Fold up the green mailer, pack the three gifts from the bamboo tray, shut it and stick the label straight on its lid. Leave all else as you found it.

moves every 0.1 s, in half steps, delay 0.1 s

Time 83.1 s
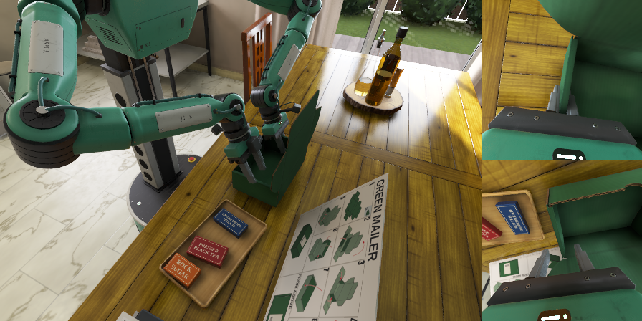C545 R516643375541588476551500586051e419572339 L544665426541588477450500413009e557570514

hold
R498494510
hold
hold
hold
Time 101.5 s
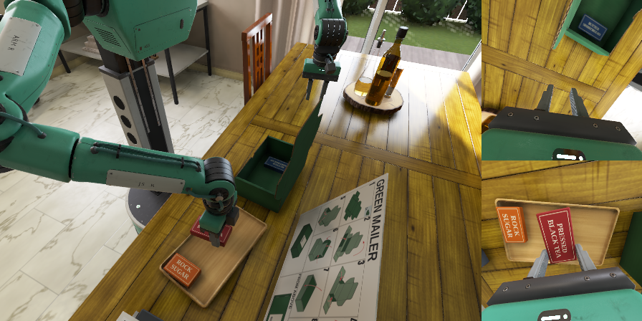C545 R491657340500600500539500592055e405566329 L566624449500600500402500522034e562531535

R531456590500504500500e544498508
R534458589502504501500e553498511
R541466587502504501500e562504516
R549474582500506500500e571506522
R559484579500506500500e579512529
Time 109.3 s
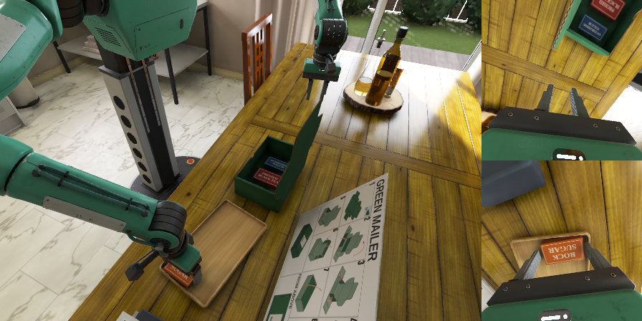C545 R466669318500600500416500554090e388564328 L566625449500600500402500522034e562531535

R499498502
R499498502500500500497
hold
R499496502500500500497
hold
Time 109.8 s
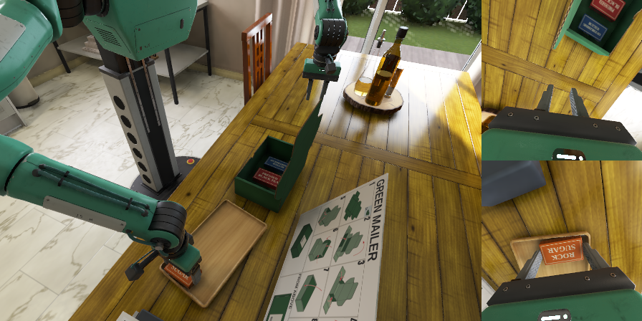C545 R466670318500600500416500554084e388564328 L566625449500600500402500522034e562531535

R499496502500500500497
hold
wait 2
R506462513
R516428525e500472494
R536424547e513472494
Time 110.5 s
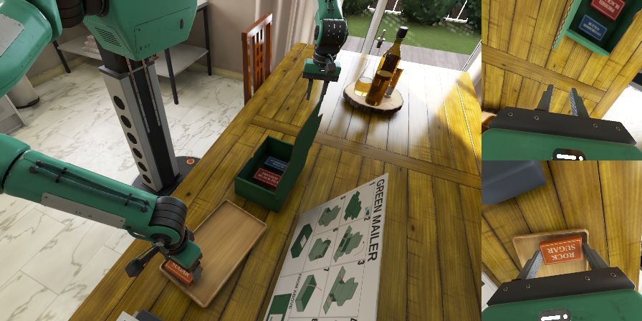C545 R467665319500600500416500554083e387563328 L566625449500600500402500522034e562531535

R549442569500498500500e537488497
R559452579
R561454578500498500500
R561454578500498500500
R559458579500498500500
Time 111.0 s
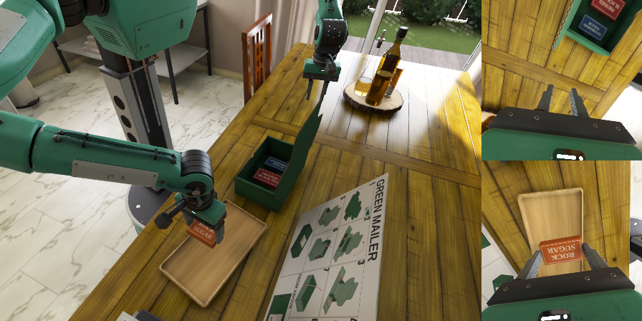C545 R482650337500600500415500553083e395559327 L566625449500600500402500522034e562531535

R560466581500498500500e572498507
R562474582500498500500e577502511
R562484582500498500500e579510516
R562492582500498500500e582514521
R564498583e588516528
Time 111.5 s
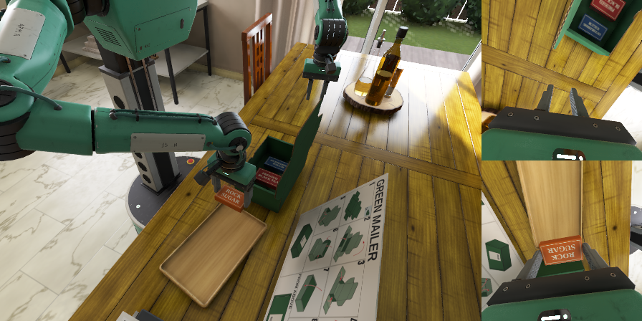C545 R498644359500600500414500552083e413559329 L566625449500600500402500522034e562531535

R565502585501498498500e588516532
R565506585501496498500e587514536
R560510581
R545530563500498500500
R530556541
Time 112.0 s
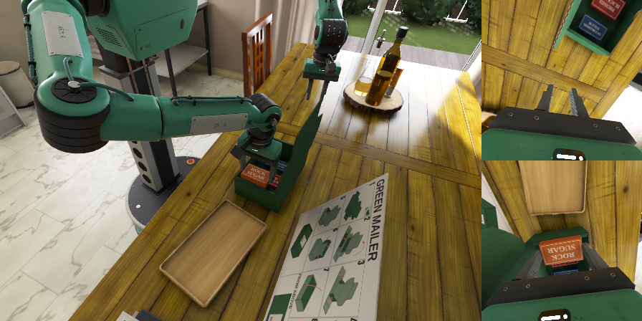C545 R516646381500600500413500550083e435563338 L566625449500600500402500522034e562531535

R512582519
R502594505
R496582499
R496558499e508530518
R498528499e507514511
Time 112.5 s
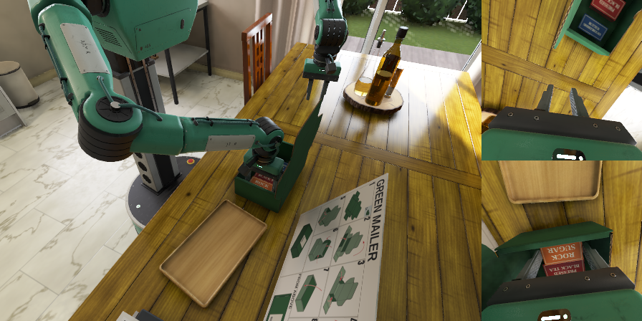C545 R519667384500600500413500549083e442575345 L566625449500600500402500522034e562531535

R497506501e505502504
hold
hold
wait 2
R498498499
R496498499
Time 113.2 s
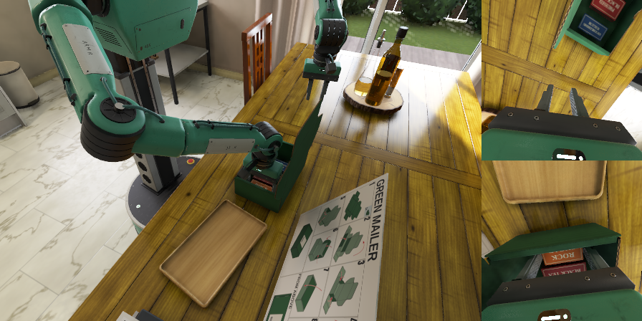C545 R519670384500600500413500549083e443576346 L566625449500600500402500522034e562531535

hold
hold
hold
R498498499500500500510
R500498500500500500508
hold
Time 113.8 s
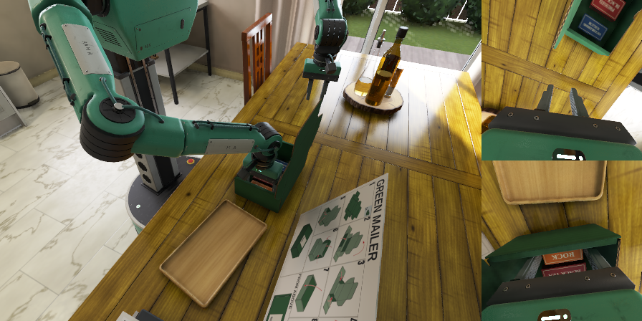C545 R518670384500600500413500549093e442576346 L566625449500600500402500522034e562531535

R497498501
hold
hold
hold
R497452501 L496492475497510501506
R496406499500500500491 L497486450495518502500
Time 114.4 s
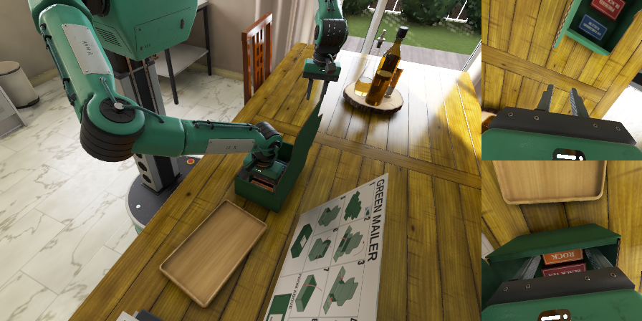C545 R518669384500600500413500549091e442576346 L566624449499600500403500523036e562531535

R492388493 L494482434492524504500e501504449
R479396486500500500468 L493480427492528504500e500504442
R467402473503500499500 L493478425492528504500e498508440
R457410461503500499480 L494480430492526504500e498514448
R461414450504500499500 L495486456493516502500e498510470
